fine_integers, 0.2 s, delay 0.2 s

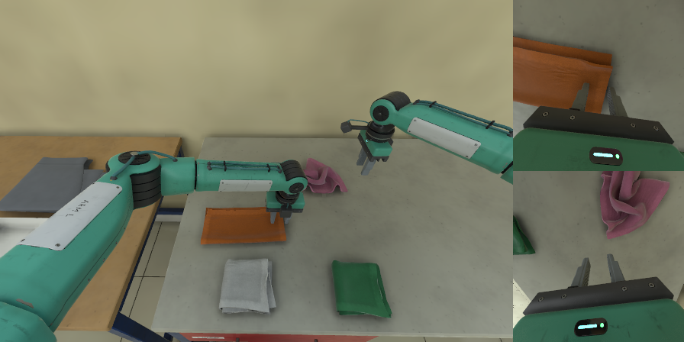R 652 -342 967, 0 -1 -100, 100 1 0, 34. L 549 -79 823, -1 8 -100, 3 -100 -8, 36. Base. Head 0 46. Camera 137 -2 1482, 69 0 -72, 0 -100 0
65224,-34218,96696,22052,22350,-109,3351,54948,-7919,82293,-30584,-405,89,3617,0,0,0,-16,7989

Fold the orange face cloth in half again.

65217,-34226,96677,22051,22356,-110,3351,54997,-7899,81752,-30580,-406,75,3617,6,-23,0,-15,7991
